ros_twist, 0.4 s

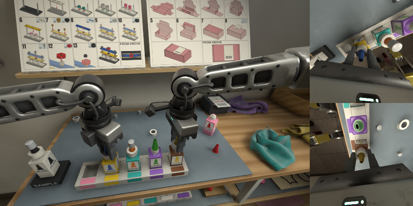R 397 -119 124, -1 0 -100, 99 14 -1, 33. L 395 98 119, 0 0 -100, -64 -77 0, 33. Base. Camera 129 -11 452, 84 -11 -53, -13 -99 0

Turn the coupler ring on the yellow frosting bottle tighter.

right_twist: {linear: {x: 0.000, y: 0.000, z: -0.001}, angular: {x: 0.00, y: 0.00, z: -2.20}}
right_gripper: {position: 0.025}
left_twist: {linear: {x: 0.000, y: 0.000, z: 0.000}, angular: {x: 0.00, y: 0.00, z: -1.98}}
left_gripper: {position: 0.027}
cmd_vel: {linear: {x: 0.000, y: 0.000}, angular: {z: 0.000}}
